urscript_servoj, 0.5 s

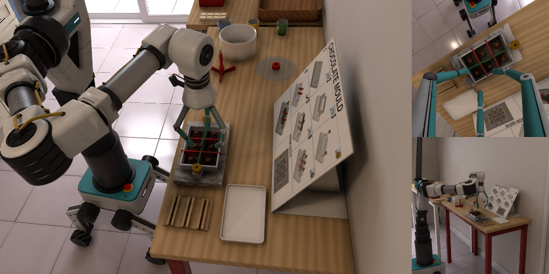R joints 105 51 -87 120 101 -94 32, 530 -181 118, 0 3 -100, 80 60 2, 67, tips 0 -40 200, 34 20 200, -35 20 200. Torso joints 278. Base. Camera 765 -806 847, -24 64 -74, 96 26 -8
servoj([1.8322, 0.8935, -1.5222, 2.0963, 1.7568, -1.6466, 0.5667])
rq_move(158)
set_thumb([0.000, -0.040, 0.200])
set_index([0.034, 0.020, 0.200])
set_middle([-0.035, 0.020, 0.200])
set_torso([0.278])
set_base([0.000, 0.000, 0.0000])

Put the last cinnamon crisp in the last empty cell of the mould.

servoj([1.8609, 0.8751, -1.5456, 2.1071, 1.7592, -1.6553, 0.5698])
rq_move(154)
set_middle([-0.034, 0.020, 0.200])
set_base([0.000, 0.000, -0.0002])
